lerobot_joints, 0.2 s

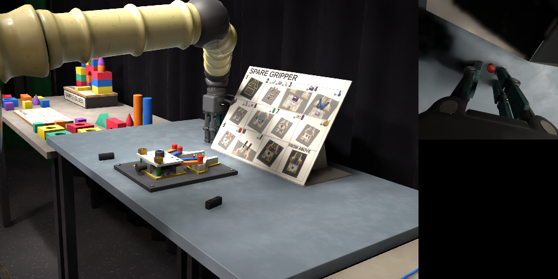R joints 99 10 61 65 -70 -70 137, 910 34 20, 0 -1 -100, -100 -3 0, 33. Torso joints 615. Base. Camera -122 -1125 408, 63 73 -25, 76 -65 2
{"j1.pos": 98.9, "j2.pos": 10.3, "j3.pos": 61.2, "j4.pos": 64.9, "j5.pos": -69.7, "j6.pos": -70.2, "j7.pos": 136.9, "grip.pos": 29, "t1.pos": 615.0, "forward.pos": 0.0, "left.pos": 0.0, "turn_left.pos": 0.0}

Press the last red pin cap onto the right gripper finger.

{"j1.pos": 98.9, "j2.pos": 10.3, "j3.pos": 61.2, "j4.pos": 64.9, "j5.pos": -69.7, "j6.pos": -70.2, "j7.pos": 136.9, "grip.pos": 29, "t1.pos": 615.0, "forward.pos": 0.0, "left.pos": 0.0, "turn_left.pos": 0.0}
